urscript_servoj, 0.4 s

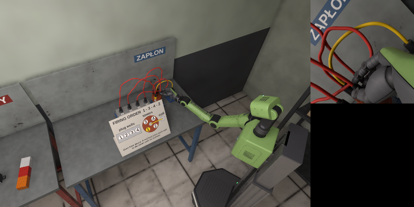R joints 41 4 66 -21 89, 810 -182 154, 82 56 -10, 56 -83 2, 7, tips 20 34 124, 30 55 126, 6 57 125, -10 43 56. Torso joints 637. Base. Camera 176 824 1348, 38 -55 -75, -83 -56 -1
servoj([0.7091, 0.0749, 1.1491, -0.3595, 1.5547])
rq_move(237)
set_thumb([0.020, 0.034, 0.124])
set_index([0.030, 0.055, 0.126])
set_middle([0.006, 0.057, 0.125])
set_ring([-0.010, 0.043, 0.056])
set_torso([0.637])
set_base([0.000, 0.000, 0.0000])

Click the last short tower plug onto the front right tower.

servoj([0.7045, 0.0715, 1.1066, -0.3439, 1.5517])
rq_move(255)
set_thumb([0.020, 0.072, 0.104])
set_index([0.019, 0.037, 0.117])
set_middle([0.005, 0.038, 0.115])
set_ring([-0.010, 0.042, 0.057])
set_torso([0.636])
set_base([0.000, 0.000, 0.0003])
